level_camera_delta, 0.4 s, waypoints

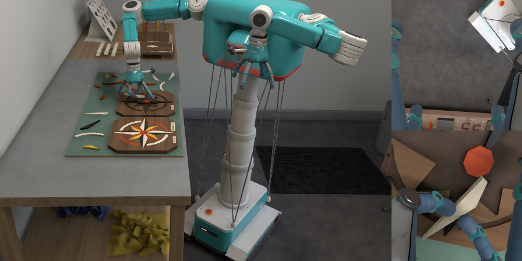R -233 742 1578, 5 100 -1, -34 0 -94, 8, tips 0 -11 112, 86 0 117, 0 11 112, -86 0 116. L 225 500 1238, 0 100 0, -82 0 57, 126, tips 0 73 123, 73 0 123, 0 -73 123, -73 0 123. Base. Camera 793, 3 50 87, 100 -5 0

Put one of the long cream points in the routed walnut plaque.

R509499514500534501492t500504497i504500497m500494496r500500501 L500500500500500500500 B500500500
